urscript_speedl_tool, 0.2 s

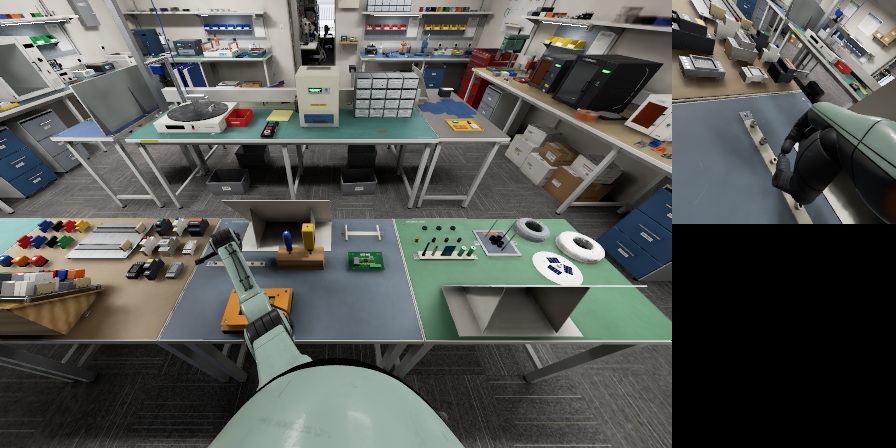R -436 776 566, 0 100 0, -50 -1 86, 0, tips 22 41 129, 25 67 131, 8 52 79, -13 50 70. Base. Head 0 45. Camera 811, 0 71 71, 100 0 0

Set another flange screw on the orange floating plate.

speedl(in_tool([-0.041, -0.080, -0.153, 0.00, 0.00, 0.00]), a=5)
rq_move(254)
set_thumb([0.000, 0.000, 0.000])
set_index([0.000, 0.000, 0.000])
set_middle([0.000, 0.000, 0.000])
set_ring([0.000, 0.000, 0.000])
set_base([0.000, 0.000, 0.00])
set_head([0.00, 0.00])
